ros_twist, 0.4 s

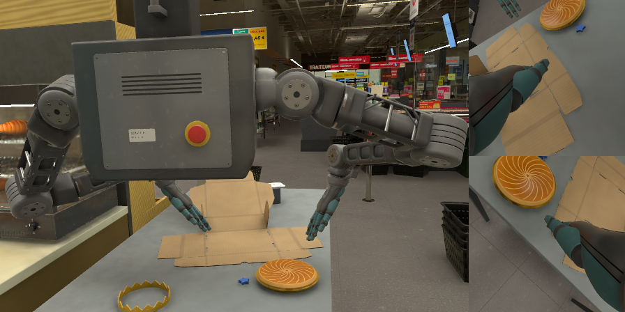R 364 -406 910, 3 -46 -89, -5 89 -46, 26, tips 56 104 74, 26 141 100, 4 150 106, -17 145 98. L 337 108 926, -4 28 -96, -15 95 29, 28, tips 56 -104 74, 26 -141 101, 5 -154 102, -18 -145 98. Base. Camera -793 -194 1344, 98 9 -17, 9 -100 -4

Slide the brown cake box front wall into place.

right_twist: {linear: {x: 0.065, y: -0.055, z: -0.058}, angular: {x: -0.09, y: -0.01, z: 0.24}}
right_gripper: {position: 0.027}
right_thumb: {thumb_x: 0.000, thumb_y: 0.000, thumb_z: 0.000}
right_index: {index_x: 0.000, index_y: 0.000, index_z: 0.000}
right_middle: {middle_x: 0.000, middle_y: 0.000, middle_z: 0.000}
right_ring: {ring_x: 0.000, ring_y: 0.000, ring_z: 0.000}
left_twist: {linear: {x: -0.099, y: 0.203, z: -0.035}, angular: {x: 0.39, y: 0.06, z: 0.04}}
left_gripper: {position: 0.028}
left_thumb: {thumb_x: 0.000, thumb_y: 0.000, thumb_z: 0.000}
left_index: {index_x: 0.000, index_y: 0.000, index_z: 0.000}
left_middle: {middle_x: 0.000, middle_y: 0.000, middle_z: 0.000}
left_ring: {ring_x: 0.000, ring_y: 0.000, ring_z: 0.000}
cmd_vel: {linear: {x: 0.000, y: 0.000}, angular: {z: 0.000}}
